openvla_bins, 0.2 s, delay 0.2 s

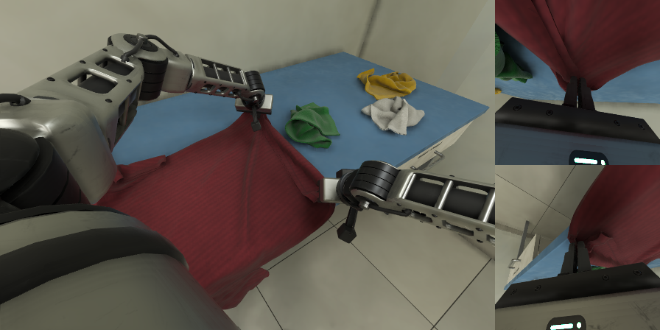R 210 77 556, 4 22 97, -100 -5 5, 4. L 31 -178 784, 10 12 99, -98 -13 12, 5. Base. Head 42 45. Camera 1276, 0 -71 -71

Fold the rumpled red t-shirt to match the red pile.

129 128 130 127 128 128 0 133 129 134 125 127 130 7 128 128 128 128 128
